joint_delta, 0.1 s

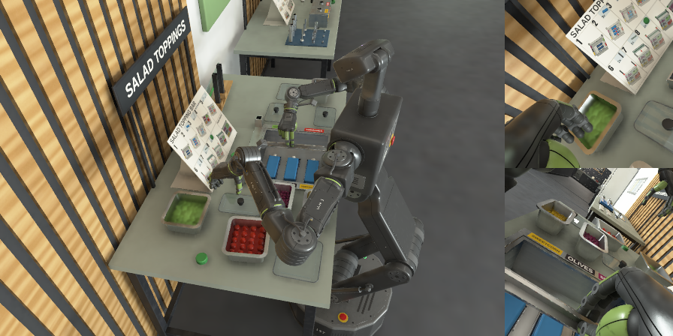R joints 49 59 -62 104 119 -68 -71, 356 -163 911, -13 24 -96, -17 95 26, 1, tips 14 41 124, 24 57 125, 6 57 124, -10 42 56, -22 42 51. L joints 83 93 -65 132 83 -72 34, 374 336 1089, 0 0 -100, -99 15 0, 64, tips 15 -7 124, 21 -86 125, 4 -86 125, -13 -86 121, -27 -88 109. Torso joints 449. Base. Camera -157 1073 2019, 37 -63 -68, -88 -46 -5

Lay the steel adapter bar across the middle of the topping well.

R493493496508500489490499t502514495i498492497m500494498r500500500l501500500 L500500500500500500500501t500500500i500500500m500500500l500500500 B500500500
